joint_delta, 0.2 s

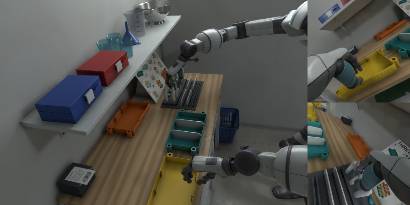R joints 78 62 -58 99 65 -54 14, 774 -363 107, 0 -1 -100, 94 34 0, 14, tips 21 38 153, 34 71 155, 9 75 154. L joints 83 70 -77 104 42 -23 39, 774 357 89, 32 -11 -94, -89 32 -34, 20, tips 21 -38 153, 34 -78 155, 9 -79 155. Torso joints 452. Base. Camera 870 963 883, 4 -83 -55, -99 3 -12

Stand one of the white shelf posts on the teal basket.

R514504493505506495503486t502518495i498494497m500492497 L500501500501500500500501t500500500i500500499m500500500 B500500500
